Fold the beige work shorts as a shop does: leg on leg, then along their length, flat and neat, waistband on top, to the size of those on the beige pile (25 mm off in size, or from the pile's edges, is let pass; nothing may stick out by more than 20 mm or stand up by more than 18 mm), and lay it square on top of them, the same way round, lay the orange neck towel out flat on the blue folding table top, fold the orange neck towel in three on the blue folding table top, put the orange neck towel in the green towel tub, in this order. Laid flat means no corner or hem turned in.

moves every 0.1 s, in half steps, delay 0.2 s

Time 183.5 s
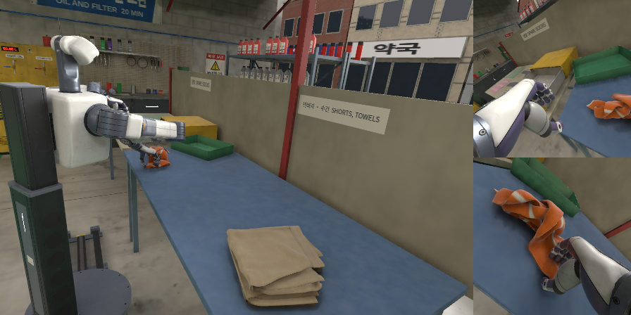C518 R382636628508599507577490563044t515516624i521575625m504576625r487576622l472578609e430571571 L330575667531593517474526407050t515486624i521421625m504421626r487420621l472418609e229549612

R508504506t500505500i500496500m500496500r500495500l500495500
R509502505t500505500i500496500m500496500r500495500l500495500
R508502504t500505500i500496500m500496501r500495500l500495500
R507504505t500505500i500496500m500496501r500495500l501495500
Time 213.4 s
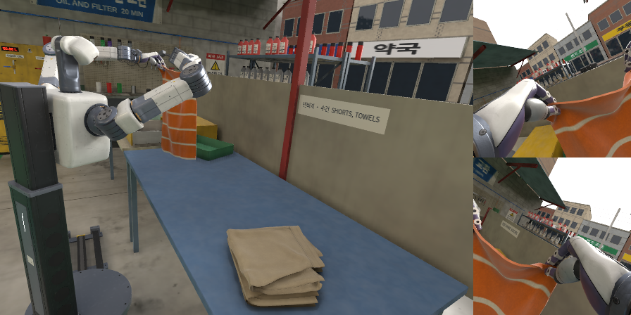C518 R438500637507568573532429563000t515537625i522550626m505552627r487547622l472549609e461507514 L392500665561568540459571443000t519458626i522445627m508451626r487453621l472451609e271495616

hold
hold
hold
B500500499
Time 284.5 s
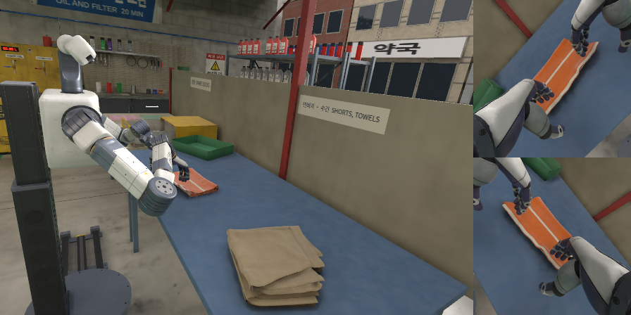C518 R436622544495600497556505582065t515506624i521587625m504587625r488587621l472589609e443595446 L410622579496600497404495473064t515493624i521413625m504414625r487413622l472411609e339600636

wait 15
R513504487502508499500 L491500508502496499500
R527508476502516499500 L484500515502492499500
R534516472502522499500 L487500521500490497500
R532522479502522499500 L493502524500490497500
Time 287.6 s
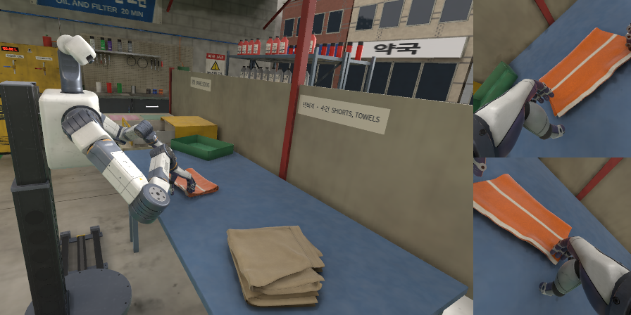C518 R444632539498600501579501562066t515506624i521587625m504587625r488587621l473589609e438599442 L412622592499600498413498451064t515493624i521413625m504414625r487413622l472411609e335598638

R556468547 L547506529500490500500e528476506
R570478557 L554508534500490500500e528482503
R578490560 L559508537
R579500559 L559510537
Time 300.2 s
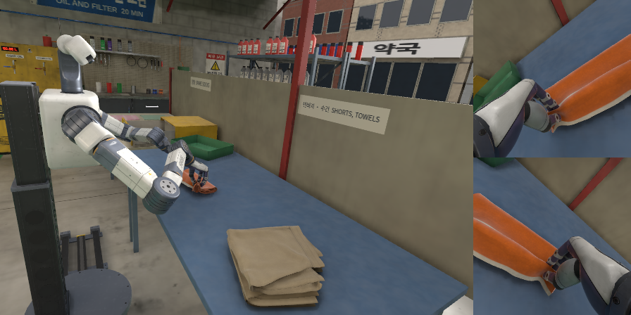C518 R462627556503600508580493559007t515528625i521550625m501550627r487548622l473549610e444598455 L429627599509600501420508440006t516471625i521450626m505450626r487452622l472451609e343594639

hold
hold
Lt504458481m503512494
R500498500 L500498500500500497500
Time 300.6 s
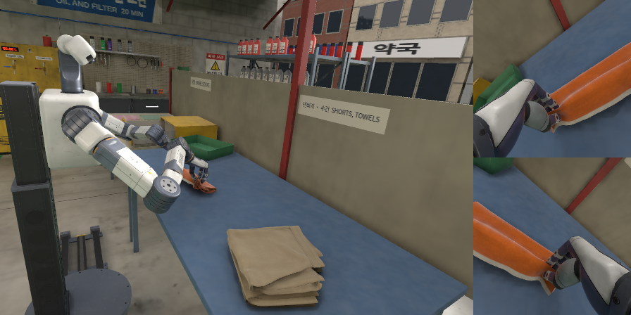C518 R462624556505599510580490559006t516528625i522550626m501550627r487548622l473549610e445597454 L429624599510599502420509441006t516471625i521450626m502451625r487452622l472451609e343592639

R507484505505498496500 L505484503502502493500
R513466510511496494500 L512466508503506487500m500514493
R519450513515494490500 L518448516503510482500
R523438515520492489500 L522438518503512479500
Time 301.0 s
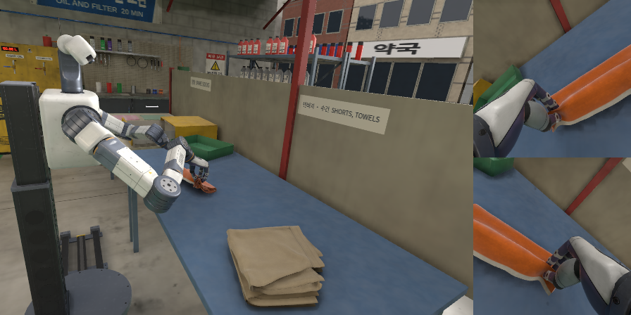C518 R463622556506599512579488560006t516529625i522550626m501550627r487548622l473549610e445597454 L430622600513599503420512442006t516471625i521450626m506450626r487452622l472451609e343592640

R527430517521490488500e505488488 L524432519504514476500
R528424518524488488500 L526426520504516473500
R528426518523488487500 L528424521504516473500
R529426520523490487500m504486492 L528424521504514473500
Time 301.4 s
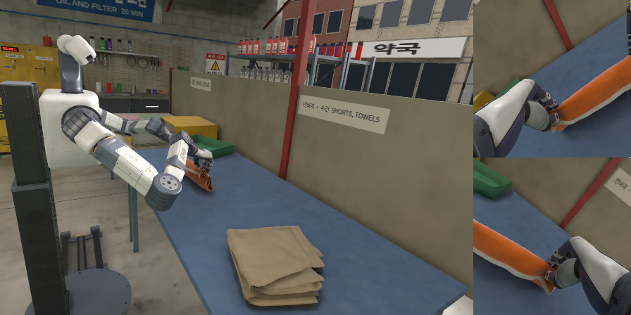C518 R468609560512596525574474562006t516530625i522551626m501550627r487548622l473549610e446593453 L435609603528596503418526449005t516470625i521449626m503450627r487452622l472451609e340587643

R529428520523490487500 L526428522504514473500
R525434518522490489500 L525434521505514475500
R521444513520492489500 L520444518503512479500
R517454512516494492500 L516454513502508483500
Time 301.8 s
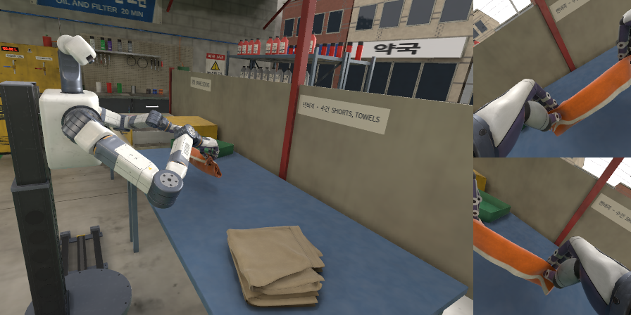C518 R473596564518591539567460562005t517531625i522551626m503551627r487548622l473549610e448590451 L441596607543590503419540458005t517470625i521449626m503450627r487452622l472451609e336582647

R511472507 L509472508501506489500
L505490503t503460481
hold
R500500500502500499500
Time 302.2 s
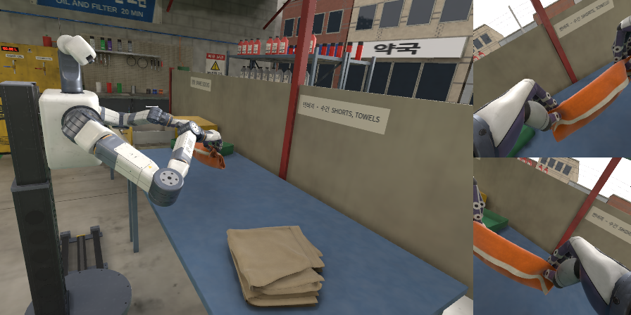C518 R477586567520585549562450561005t517531625i522552626m503551628r487548622l473549610e449588451 L444586610553585501421550464005t517469625i521448626m503450627r487452622l472451609e334579648

hold
hold
hold
hold
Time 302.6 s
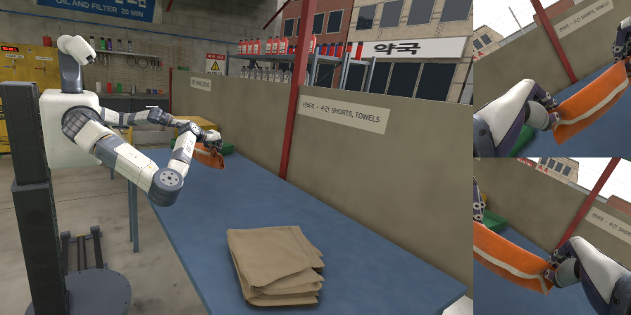C518 R477586567521585549562450560005t517531625i522552626m503551628r487548622l473549610e449588451 L445586610553584501421550464005t517469625i521448626m503450627r487452622l472451609e334579648

hold
hold
hold
hold
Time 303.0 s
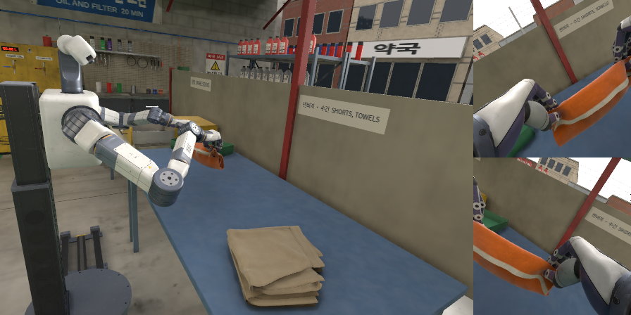C518 R477586567521585549562450560005t517531625i522552626m503551628r487548622l473549610e449588451 L445586610553584501421550464005t517469625i521448626m503450627r487452622l472451609e334579648

hold
hold
hold
hold
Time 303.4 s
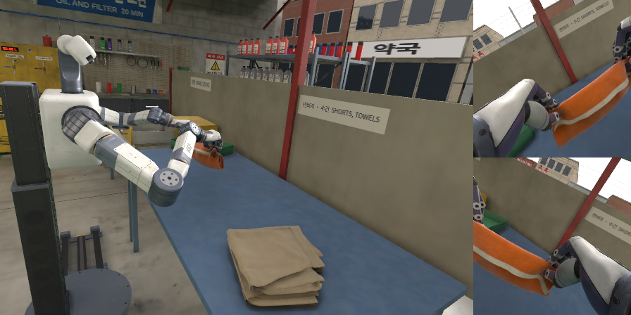C518 R477586567521585549562450560005t517531625i522552626m503551628r487548622l473549610e449588451 L445586610553585501421550464005t517469625i521448626m503450627r487452622l472451609e334579648

hold
hold
hold
hold
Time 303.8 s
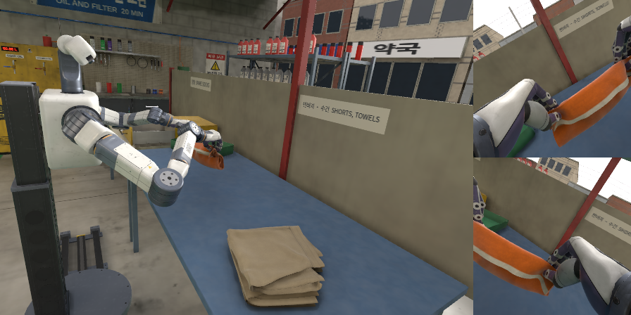C518 R477586567521585549562450560005t517531625i522552626m503551628r487548622l473549610e449588451 L445586610553585501421550464005t517469625i521448626m503450627r487452622l472451609e334579648

hold
hold
hold
hold
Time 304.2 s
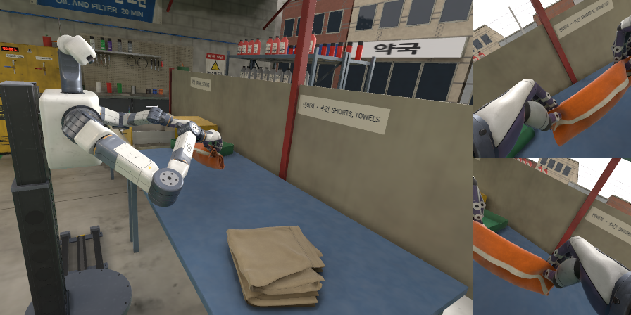C518 R477586567521585549562450560005t517531625i522552626m503551628r487548622l473549610e449588451 L445586610553585501421550464005t517469625i521448626m503450627r487452622l472451609e334579648

B500505503
B500514507
L497500503 B500525512
R495500507 B501535516
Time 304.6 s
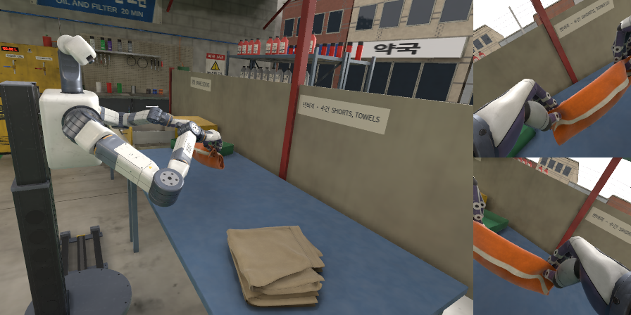C518 R476586568520584550562450561005t517531625i522552626m503551628r487548622l473549610e448588451 L444586611553585502421550464005t517469625i521448626m503450627r487452622l472451609e333579649

B502545520
B502552524
B503557527
B506562529
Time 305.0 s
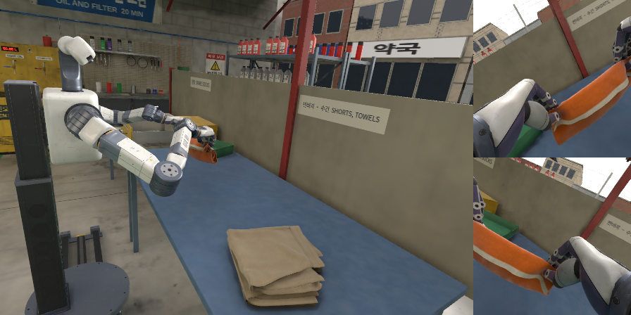C518 R465586590518584550558450564005t518532625i522552626m503551628r487548622l473549610e444588469 L430586631553585504424550460005t517469625i521448626m503450627r487452622l472451609e320579661

B508566530
B508568531
B509566531
B512564531
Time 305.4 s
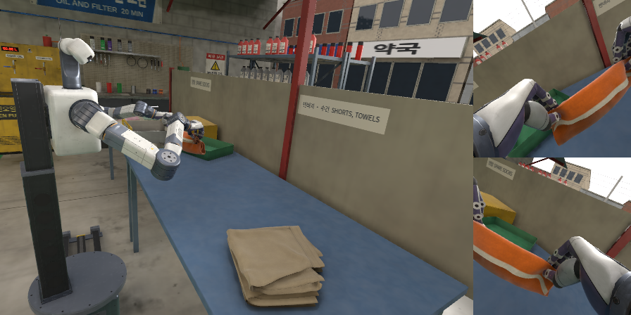C518 R445586627513585552552450569005t518532625i522552626m503551627r487548622l473549610e435588503 L407586664553585509427550453005t517469625i521448626m503449627r487452622l472451609e295579683

B513560529
B512556527
B512550523
B512541520
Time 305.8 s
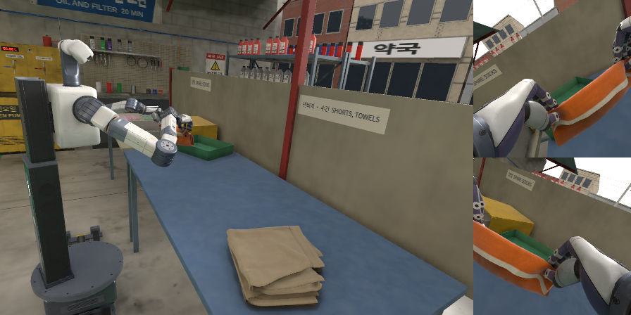C518 R424586663509585553546450573005t519532625i522552626m503551627r487548622l473549610e425588539 L382586697552584514432550447005t516469625i521448626m503449627r487451622l472451609e268579706

B510533516
B507524512
B504514507
R502498496
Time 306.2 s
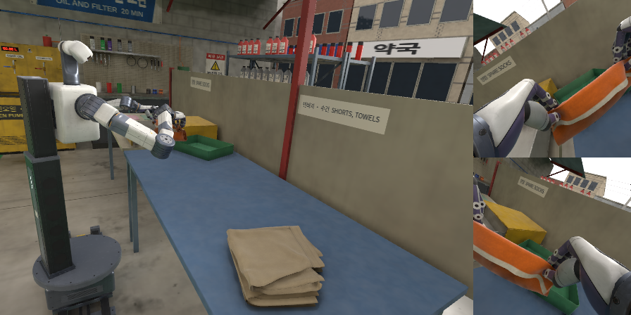C518 R410586686506585553542450576005t519532625i522552626m503551627r487548622l473549610e417588564 L366586718551584516435550443005t516469624i521448626m503449627r487451622l472451609e250579721

hold
hold
L502500499500498500500
hold
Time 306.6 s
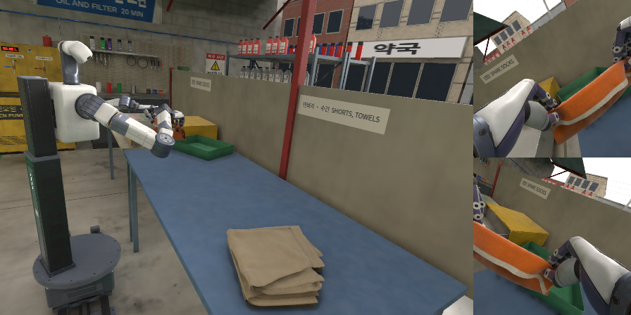C518 R408586688505584553541450576005t519532625i522552626m503551627r487548622l473549610e415588569 L364586719551584517436550442005t516469624i521448626m503449627r487451622l472451609e247579723

L497500503
hold
hold
hold
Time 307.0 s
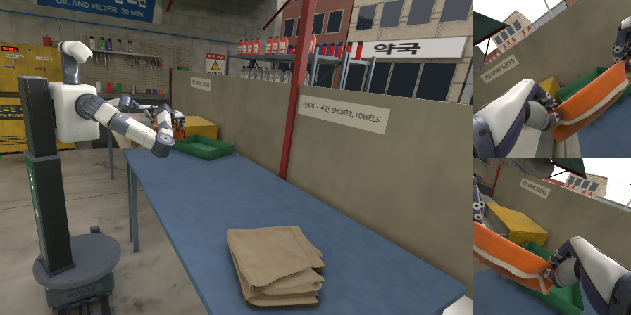C518 R408586689505585553541450576005t519532625i522552626m503551627r487548622l473549610e415588569 L364586720551584517436550442005t516469624i521448626m503449627r487451622l472451609e247580723

hold
hold
hold
R518500503502498499500 L518500503500502497500
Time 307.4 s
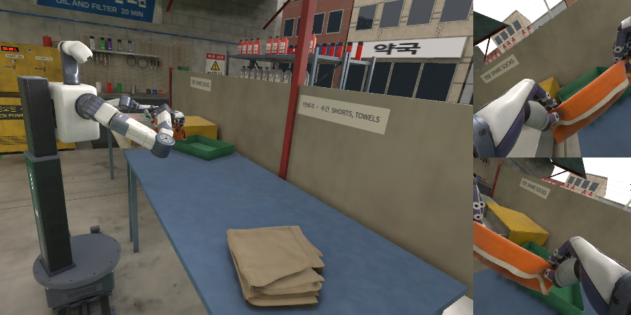C518 R408586689505584553541450576005t519532625i522552626m503551627r487548622l473549610e415588569 L364586720551584517436550442005t516469624i521448626m503449627r487451622l472451609e247579723

R538500508 L538500508500504497500
R564502515504500499500 L565502516501508494500
R581504519504504499500 L582502524499508493500
R596506522507506496500 L597506529501510492500
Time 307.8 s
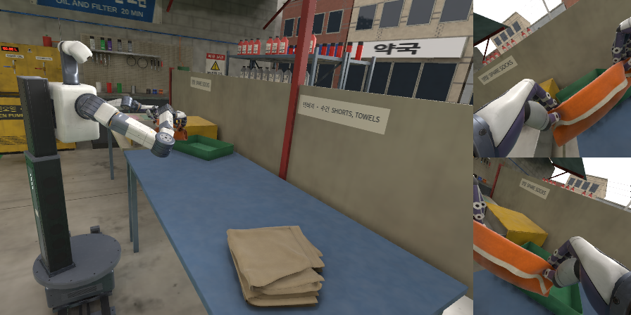C518 R412586690505584554540449576005t519532625i522552626m503551627r487548622l473549610e416588568 L369586721552584516436551443005t516469624i521448626m503449627r487451622l472451609e249580723

R601508526509508495500 L605508533502510490500
R605514530506510495500 L607514536502510490500
R604516536505510493500 L608516541502510490500
R600518543505510493500 L603520547502510490500
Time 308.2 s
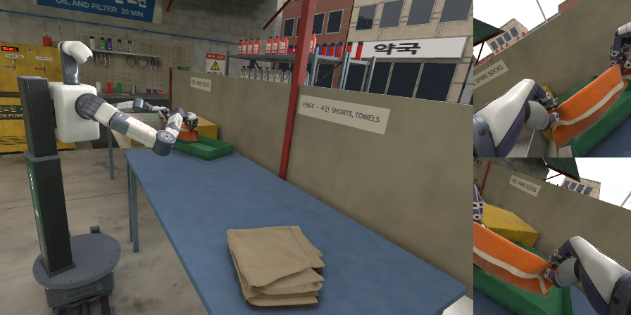C518 R431588695509581557542445572004t519532625i522552626m503551627r487548622l473549610e416586569 L388588727557581513435555448005t516469624i521448626m503449627r487451622l472451609e262581723

R593524548506512492500 L598524554501510489500
R586528554506512492500 L588530560501510489500
R579534559505510493500 L582534565501510492500
R570538564505506496500 L570538567502506493500
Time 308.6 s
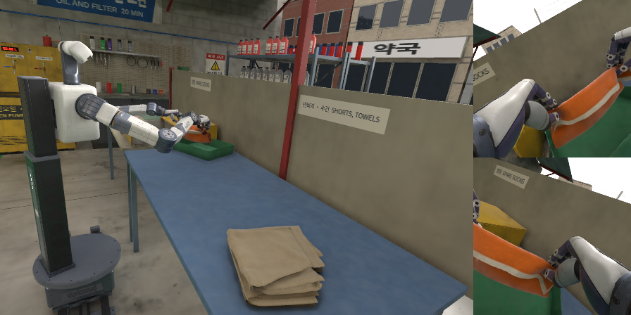C518 R451592703517579559544441567004t519532625i522552626m503551628r487548622l473549610e416585577 L409592736563577509434559453005t517469624i521448626m503449627r487452622l472451609e278581720

R560546564505502496500 L562542566502502493500
R548552559505500496500e488464577 L550552558502500493500
R537556552505500496500e488454577 L539556551503500495500
R527556540e486446568 L529558541
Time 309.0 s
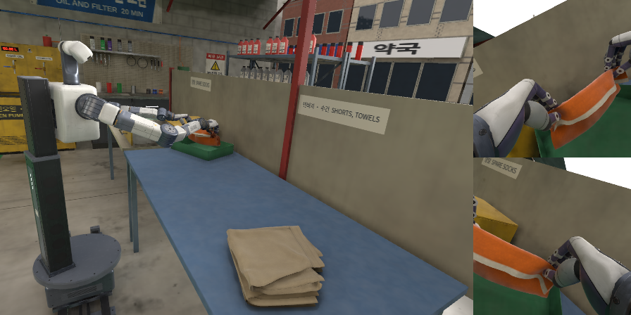C518 R465600716520577560544438564004t519532625i522552626m503551628r487548622l473549610e414582592 L423600748566575507435562456005t517469624i521448626m503449627r487452622l472451609e293575716

R522554526e482454569 L519552533503498497500
R515546509498502501500e485468548 L510542515501496502500
R500540497492500506500 L500540497498492510500
R493534488488502507500 L490538485496488517500
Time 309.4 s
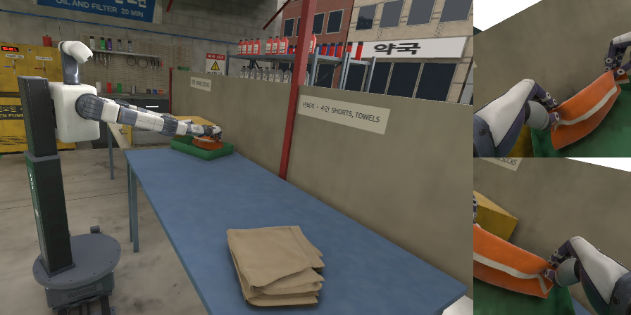C518 R470610722522576562544436563004t519532625i522552626m503551628r487548622l473549610e412572606 L428610755568573508436564457004t517468624i521448626m503449627r487452622l472451609e309569707

R486532483484504508500 L487536477495486519500
R482532478481504508500 L484530477494486521500
R482532478476502509500 L485526479493486524500e482522507
R481530477478502511500 L485524476492484525500e492502506
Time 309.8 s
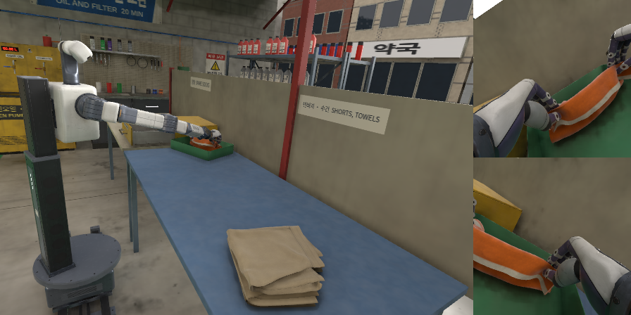C518 R469618720519581556547443567004t518532625i522552626m503551628r487548622l473549610e412570608 L427618753560579510434556451005t517469625i521448626m503449627r487452622l472451609e308574706

R481528477476502512500 L483526473492484525500
R481526474476502512500 L481524474492486525500
R483522476475502510500 L483524473492486528500
R481522477475502510500 L487520475492486528500
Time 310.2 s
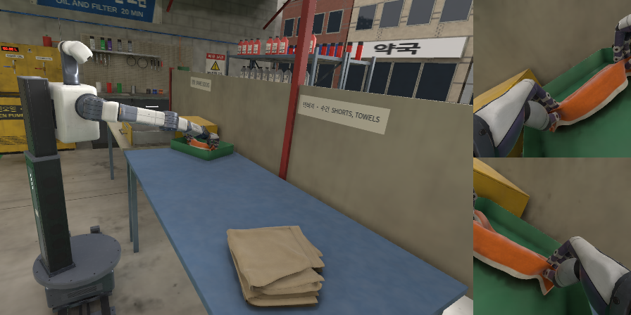C518 R465625715513591541552459575005t518532625i522552626m503551627r487548622l473549610e414565606 L422625747543589511431541440005t516469625i521449626m503449627r487452622l472451609e306577707

R484518480476502509500 L489518478492486528500
R487514485478500511500 L490514482489488524500
R488508489479500509500 L493510485489492522500
R492504494485500507500 L495504491491496515500
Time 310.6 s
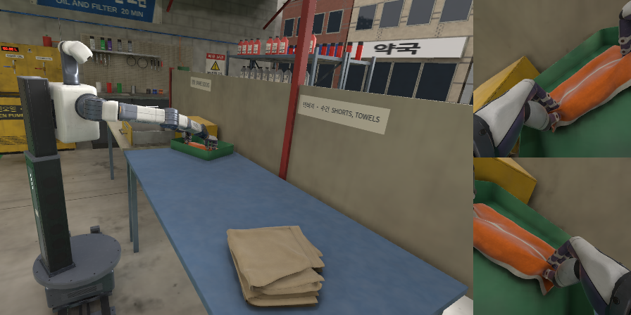C518 R461629710507597525556475579005t518531625i522552626m503551627r487548622l473549610e414562606 L419629743525596509431525432005t516469625i521449626m503449627r487452622l472451609e309575705

R496502498
Rt502541480 L499502498
hold
hold
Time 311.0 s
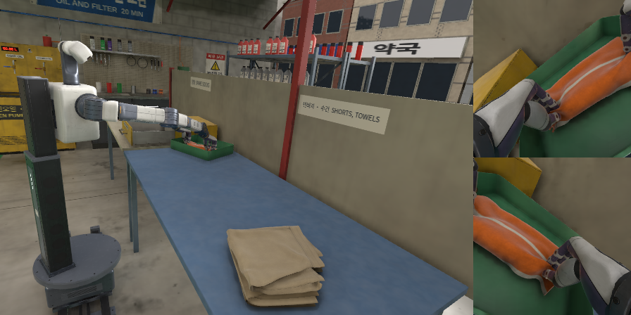C518 R460630708503598517556484581005t518531625i522551626m503550627r487547622l473549610e414561608 L418630741517598505431516429004t516469625i521450626m503449627r487452622l472451609e312573703

hold
R500500497496502501500 L497500500500498503500
R498498494494502502500 L496498498498498504500
R498494491494502502500 L495496497497496505500
R498494488493502504500 L492496494496494508500
R500494490491502502500 L492494494496494508500
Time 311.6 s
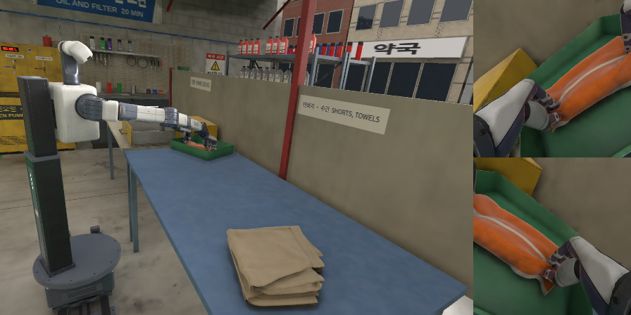C518 R460630708503599516557485581005t518531625i522551626m503550627r487547622l473549610e414561608 L417630741516599505432515428004t516469625i521450626m503449627r487452622l472451609e312573703

R497494490491502502500 L492494494496496508500
R498494491494502502500 L492494496495496507500
R501496492494502502500 L493496498497496505500
R501498494
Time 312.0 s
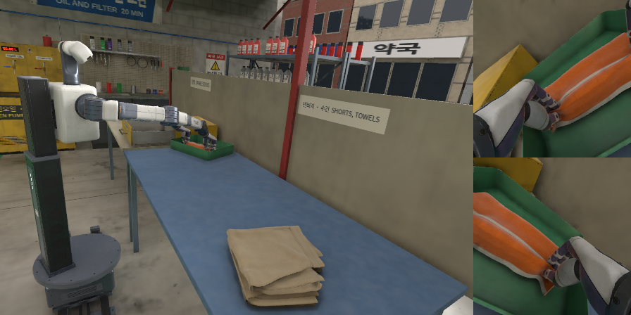C518 R459629706501599510558491581005t518531625i522551626m503550627r487547622l473549610e414559608 L416629739511599503434510426004t516469625i521450626m503449627r487452622l472451609e313572703

hold
L498500501
hold
hold
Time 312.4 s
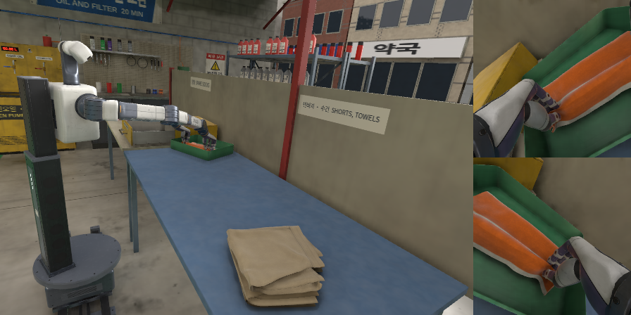C518 R459628705500600508559493581005t518531625i522551626m503550627r487547622l473549610e414558608 L415628739509600502435507425004t516469625i521450626m503450627r487452622l472451609e314571702

hold
R503502500 L500504503500500503500
R503506500498500501500 L500508503
R503510500 L500510503
R503510500 L501510504498500501500
R504510502498502501500 L501512504
